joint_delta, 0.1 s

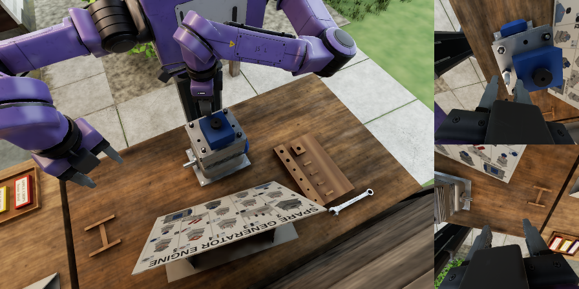R joints 148 87 52 120 -27 -135 59, 389 -383 1126, 0 0 -100, 42 -91 0, 60. L joints 79 -2 106 108 -42 -140 -136, 289 -102 1064, 0 0 -100, 89 -46 0, 32. Torso joints 797. Base. Camera 643 -215 1539, -43 16 -89, 42 91 -4

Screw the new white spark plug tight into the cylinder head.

R498502499502495504497500 L561515461500479602754500 T502 B500500500
